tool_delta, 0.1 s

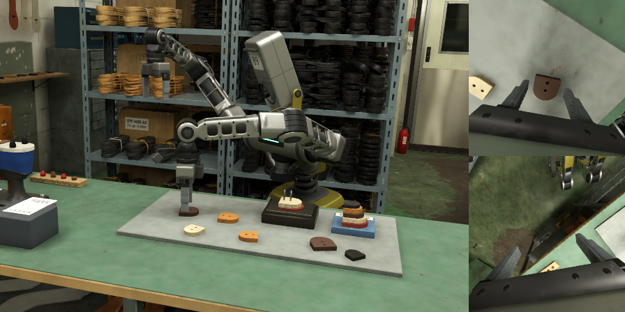R -276 227 1766, 0 100 0, 70 0 -72, 110. L -117 468 1314, 0 100 0, 3 0 100, 70. Base. Camera 512, 1 24 97, 100 -4 0

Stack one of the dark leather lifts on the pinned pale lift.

R500500500 L500498512500500499500 B500500500
